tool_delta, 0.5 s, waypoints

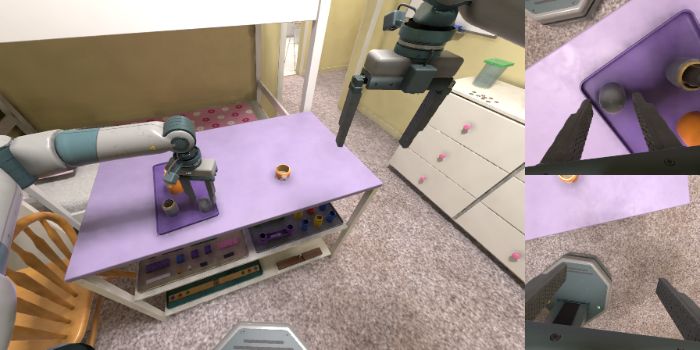R 238 262 352, 0 100 0, 100 0 -3, 128. L -198 540 401, 0 100 1, -100 0 6, 57. Base. Camera 1355, 0 73 69, 100 0 0

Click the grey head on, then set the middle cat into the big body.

R500500500500500500500 L500500528500500500500 B500500500
